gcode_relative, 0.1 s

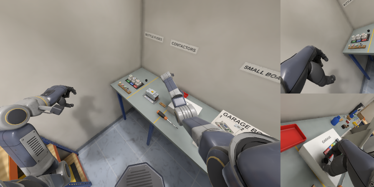R 562 -386 97, -3 -2 -100, -53 -85 4, 7, tips 15 31 124, 15 62 125, 7 45 63, -10 42 56, -22 42 51. L 467 283 347, 38 -6 -92, -91 14 -39, 32, tips 15 -15 125, 15 -78 126, 7 -44 74, -10 -40 66, -22 -39 59. Base. Camera 112 -12 725, 66 -10 -74, -15 -99 0

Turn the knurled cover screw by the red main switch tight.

T1 G91 G1 X0.0 Y-1.2 Z0.3 A0.1 B-0.5 C4.6 S0.0
T1 M100 (thumb) -1.9 -6.3 1.1
T1 M100 (index) -1.0 5.9 1.0
T1 M100 (ring) 0.2 -1.1 0.2
T2 G91 G1 X0.0 Y0.0 Z0.0 A0.0 B0.0 C0.0 S31.2
